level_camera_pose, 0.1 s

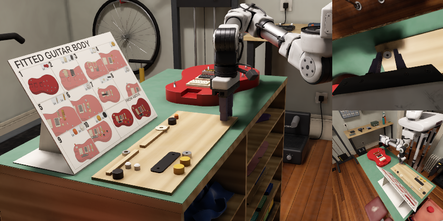R 159 432 1198, 0 100 0, -46 0 -89, 33. Base. Camera 1335, -2 32 95, 100 5 0
R540608549500600500454500411033 B500500500

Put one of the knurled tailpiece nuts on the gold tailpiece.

R540608550500600500454500411013
